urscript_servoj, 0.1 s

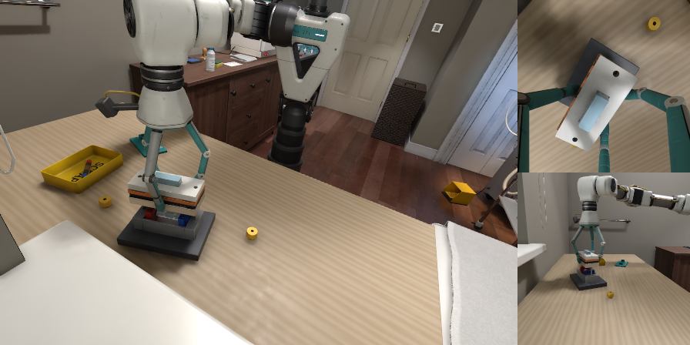R joints 106 22 -99 78 100 -87 -139, 708 -88 881, -2 0 -100, -97 -23 2, 62, tips 0 -47 199, 27 18 199, -28 18 199. Torso joints 256. Base. Camera 1042 172 1214, -80 -22 -55, -35 93 14
servoj([1.8486, 0.3855, -1.7309, 1.3552, 1.7431, -1.5129, -2.4212])
rq_move(165)
set_thumb([0.000, -0.047, 0.199])
set_index([0.027, 0.018, 0.199])
set_middle([-0.028, 0.018, 0.199])
set_torso([0.256])
set_base([0.000, 0.000, 0.0000])

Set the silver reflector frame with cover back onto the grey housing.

servoj([1.8295, 0.3880, -1.7358, 1.3633, 1.7259, -1.4938, -2.4168])
rq_move(187)
set_thumb([0.000, -0.013, 0.192])
set_index([0.021, -0.004, 0.195])
set_middle([-0.026, -0.002, 0.196])
set_base([0.000, 0.000, -0.0001])
